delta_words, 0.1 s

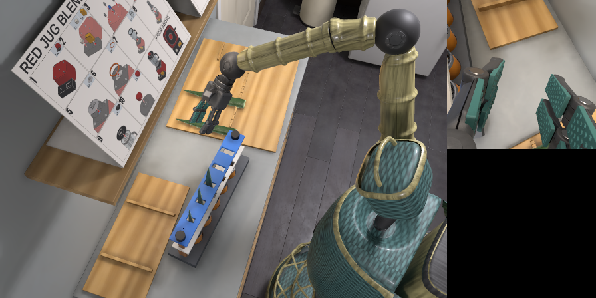R -79 1174 813, -46 78 -42, -59 9 80, 48. Base. Camera 2223, 0 86 52, 100 0 0

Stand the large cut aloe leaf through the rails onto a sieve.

R left 5 down 11 away 14 tipaway 5 cw 6 tipright 6 B500500500
